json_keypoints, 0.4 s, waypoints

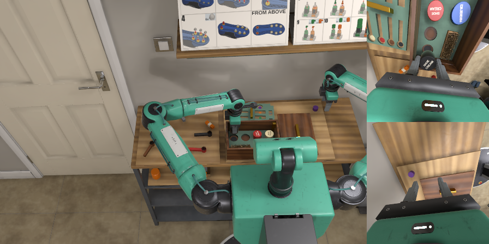R 633 -331 156, 0 0 -100, -100 2 0, 53. L 541 112 128, -1 0 -100, -100 2 1, 41. Base. Camera -534 214 1637, 59 8 -80, 1 -100 -9
{"right": {"points": [633.6, -331.7, 276.3, 669.7, -332.2, 156.1, 596.8, -330.8, 156.4]}, "left": {"points": [542.1, 112.4, 247.5, 510.8, 112.8, 127.7, 571.9, 111.8, 127.3]}, "base": [0.0, 0.0, 0.000]}

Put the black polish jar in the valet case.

{"right": {"points": [633.7, -331.7, 276.2, 669.8, -332.2, 156.0, 596.9, -330.9, 156.3]}, "left": {"points": [542.2, 112.8, 197.7, 516.4, 112.9, 77.8, 567.2, 112.1, 77.6]}}
